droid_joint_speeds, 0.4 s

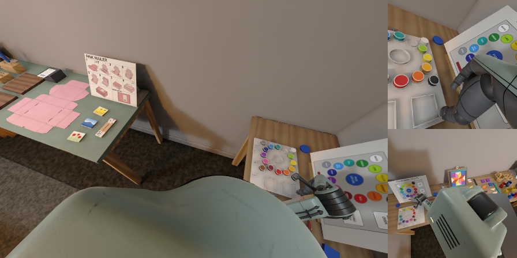R joints 47 11 118 11 -92 -14, 473 -341 76, 2 0 -100, 87 -49 2, 27, tips 20 24 149, 20 88 150, 8 53 89, -13 48 79. Torso joints 576. Base. Camera 92 36 765, 49 29 -82, 51 -86 0

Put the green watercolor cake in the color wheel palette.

[0.74, -0.16, 0.17, 0.61, -0.29, -0.83, 0.77, 0.000, 0.000, 0.000, 0.000, 0.000, 0.000, 0.001, -0.001, 0.002, 0.000, 0.000, 0.000, 0.000, 0.000, 0.000, 0.000]
